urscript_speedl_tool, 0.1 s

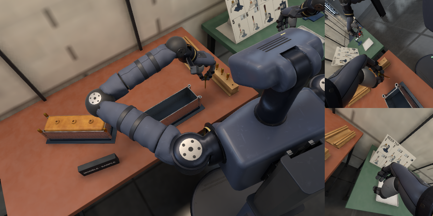R 433 734 847, 0 100 0, -37 0 93, 21, tips 15 29 124, 21 65 125, 4 65 125, -13 65 122, -27 67 109. L 75 744 634, 0 100 1, -93 0 -38, 3, tips 16 -36 124, 25 -54 125, 6 -54 125, -10 -42 56, -22 -41 51. Base. Camera 946, -11 83 55, 99 13 0

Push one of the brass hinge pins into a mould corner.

speedl(in_tool([0.000, 0.000, 0.000, 0.00, 0.00, 0.00]), a=5) # right
rq_move(199) # right
set_thumb([0.000, 0.000, 0.000]) # right
set_index([0.000, 0.000, 0.000]) # right
set_middle([0.000, 0.000, 0.000]) # right
set_ring([0.000, 0.000, 0.000]) # right
set_little([0.000, 0.000, 0.000]) # right
speedl(in_tool([-0.001, 0.052, 0.082, 0.00, 0.00, 0.00]), a=5) # left
rq_move(255) # left
set_thumb([0.000, 0.000, 0.000]) # left
set_index([0.000, 0.000, 0.000]) # left
set_middle([0.000, 0.000, 0.000]) # left
set_ring([0.000, 0.000, 0.000]) # left
set_little([0.000, 0.000, 0.000]) # left
set_base([0.000, 0.000, 0.00])
